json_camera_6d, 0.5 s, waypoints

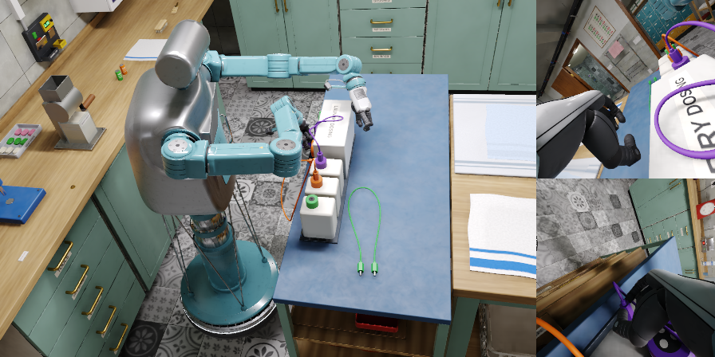R 156 -110 1860, 48 83 28, 23 -43 87, 4, tips 18 33 106, 18 59 108, 7 46 62. L 319 -163 1716, 21 87 44, -21 -40 89, 14, tips 17 -26 106, 17 -68 107, 6 -44 74. Base. Camera 2158, -15 -70 -69
{"right": {"position": [0.156, -0.110, 1.860], "rotation": [-0.845, 0.357, 0.398, 0.228, -0.432, 0.872], "gripper": 0.004, "thumb": [0.018, 0.033, 0.106], "index": [0.018, 0.059, 0.108], "middle": [0.007, 0.046, 0.062]}, "left": {"position": [0.319, -0.163, 1.716], "rotation": [-0.955, 0.280, -0.097, -0.208, -0.398, 0.893], "gripper": 0.014, "thumb": [0.017, -0.026, 0.106], "index": [0.017, -0.068, 0.107], "middle": [0.006, -0.044, 0.074]}, "base": [0.000, 0.000, 0.000]}

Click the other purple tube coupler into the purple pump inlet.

{"right": {"position": [0.166, -0.111, 1.857], "rotation": [-0.847, 0.355, 0.395, 0.226, -0.432, 0.873], "gripper": 0.000, "thumb": [0.019, 0.046, 0.101], "index": [0.021, 0.047, 0.101], "middle": [0.007, 0.046, 0.061]}, "left": {"position": [0.314, -0.147, 1.736], "rotation": [-0.956, 0.282, -0.084, -0.190, -0.374, 0.908], "gripper": 0.015, "thumb": [0.017, -0.026, 0.106], "index": [0.017, -0.068, 0.107], "middle": [0.006, -0.044, 0.074]}, "base": [0.000, 0.000, 0.000]}
